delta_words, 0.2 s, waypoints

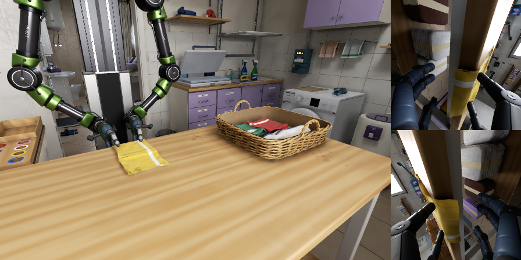R -348 411 809, 60 52 -61, -28 85 45, 78, tips 0 -48 145, 12 48 146, -12 47 146. L -262 411 863, 31 53 -79, 28 -85 -45, 78, tips 0 48 146, 12 -47 146, -12 -47 146. Base. Camera 1263, 0 36 93, 100 0 0

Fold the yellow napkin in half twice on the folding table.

R left 5 down 2 away 7 tipaway 1 close 15t500504501i500500500m500500500 L left 5 away 7 tipaway 0 close 1t500498500i500500500m500500500 B500500500
